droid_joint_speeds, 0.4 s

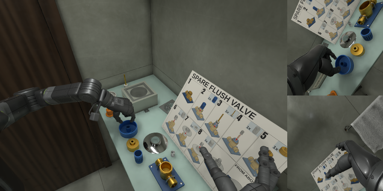R joints 18 30 -9 138 5 -53 113, 496 -181 305, 70 71 -2, 71 -70 11, 96, tips 15 -12 123, 21 106 124, 4 106 125, -13 107 122, -28 104 102. L joints 41 58 -40 123 50 -72 15, 454 241 81, 9 14 -99, -84 53 0, 18, tips 15 -24 125, 15 -69 125, 6 -44 74, -10 -40 66, -22 -39 60. Torso joints 264. Base. Camera 240 -248 636, 43 66 -62, 81 -59 -7

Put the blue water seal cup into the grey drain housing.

[0.00, 0.00, 0.00, 0.00, 0.00, 0.00, 0.00, 0.00, 0.000, 0.000, 0.000, 0.000, 0.000, 0.000, 0.000, 0.000, 0.000, 0.000, 0.000, 0.000, 0.000, 0.000, 0.000, -0.16, -0.04, -0.07, -0.14, -0.16, 0.21, -0.05, 0.81, 0.000, 0.000, 0.000, 0.000, 0.000, 0.000, 0.000, 0.000, 0.000, 0.000, 0.000, 0.000, 0.000, 0.000, 0.000, 0.000, 0.000, 0.000, 0.000]
